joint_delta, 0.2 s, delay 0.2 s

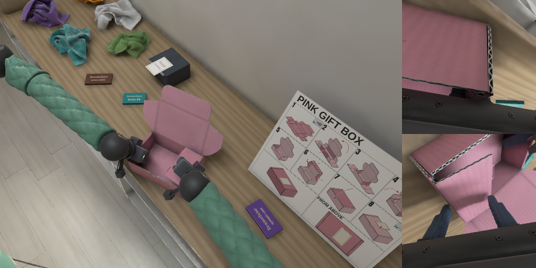R joints 85 57 -109 123 -134 32 -90, 693 -138 95, 46 53 -72, -11 83 54, 67. L joints 73 36 -102 121 -145 84 -79, 668 61 23, 51 7 -86, -14 99 0, 11. Torso joints 797. Base. Camera 310 -502 1037, 45 36 -82, 63 -78 0

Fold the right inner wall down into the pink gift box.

R516466475502463591505492 L496494493495481505508497 T499 B500500500
